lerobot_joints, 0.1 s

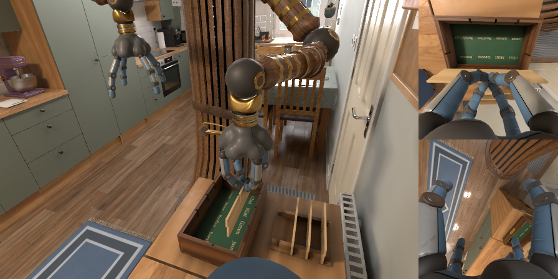R joints 17 92 -112 129 78 -72 24, 406 44 349, 0 0 -100, 0 100 0, 195, tips 0 -110 179, 109 0 179, 0 109 179, -109 0 179. L joints -74 -45 79 107 44 -94 68, 454 555 165, 0 0 -100, -44 -90 0, 3, tips 0 11 177, 11 1 176, -2 -12 177, -12 -2 177. Torso joints 702. Base. Camera 865 843 580, -62 -62 -48, -67 74 -8
{"right_j1.pos": 16.6, "right_j2.pos": 92.0, "right_j3.pos": -111.7, "right_j4.pos": 128.5, "right_j5.pos": 77.6, "right_j6.pos": -72.0, "right_j7.pos": 23.6, "right_grip.pos": 100, "right_thumb_x.pos": 0.0, "right_thumb_y.pos": -109.6, "right_thumb_z.pos": 178.9, "right_index_x.pos": 109.4, "right_index_y.pos": 0.0, "right_index_z.pos": 179.0, "right_middle_x.pos": 0.0, "right_middle_y.pos": 109.4, "right_middle_z.pos": 179.0, "right_ring_x.pos": -109.4, "right_ring_y.pos": 0.0, "right_ring_z.pos": 179.0, "left_j1.pos": -74.1, "left_j2.pos": -45.4, "left_j3.pos": 78.7, "left_j4.pos": 107.0, "left_j5.pos": 44.3, "left_j6.pos": -93.7, "left_j7.pos": 67.9, "left_grip.pos": 2, "left_thumb_x.pos": 0.0, "left_thumb_y.pos": 11.2, "left_thumb_z.pos": 177.4, "left_index_x.pos": 10.5, "left_index_y.pos": 1.5, "left_index_z.pos": 176.4, "left_middle_x.pos": -1.7, "left_middle_y.pos": -11.8, "left_middle_z.pos": 177.3, "left_ring_x.pos": -12.1, "left_ring_y.pos": -1.8, "left_ring_z.pos": 177.1, "t1.pos": 701.7, "forward.pos": 0.0, "left.pos": 0.0, "turn_left.pos": 0.0}

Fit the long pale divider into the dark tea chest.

{"right_j1.pos": 16.5, "right_j2.pos": 92.0, "right_j3.pos": -111.6, "right_j4.pos": 128.6, "right_j5.pos": 77.6, "right_j6.pos": -72.1, "right_j7.pos": 23.8, "right_grip.pos": 100, "right_thumb_x.pos": 0.0, "right_thumb_y.pos": -109.6, "right_thumb_z.pos": 178.9, "right_index_x.pos": 109.4, "right_index_y.pos": 0.0, "right_index_z.pos": 179.0, "right_middle_x.pos": 0.0, "right_middle_y.pos": 109.4, "right_middle_z.pos": 179.0, "right_ring_x.pos": -109.4, "right_ring_y.pos": 0.0, "right_ring_z.pos": 179.0, "left_j1.pos": -76.4, "left_j2.pos": -44.0, "left_j3.pos": 77.7, "left_j4.pos": 107.3, "left_j5.pos": 42.9, "left_j6.pos": -93.7, "left_j7.pos": 70.9, "left_grip.pos": 0, "left_thumb_x.pos": 0.0, "left_thumb_y.pos": -15.4, "left_thumb_z.pos": 158.7, "left_index_x.pos": -23.5, "left_index_y.pos": -2.0, "left_index_z.pos": 148.9, "left_middle_x.pos": 2.3, "left_middle_y.pos": 24.2, "left_middle_z.pos": 147.3, "left_ring_x.pos": 23.9, "left_ring_y.pos": 3.6, "left_ring_z.pos": 147.1, "t1.pos": 701.2, "forward.pos": -0.1, "left.pos": 0.1, "turn_left.pos": 0.0}
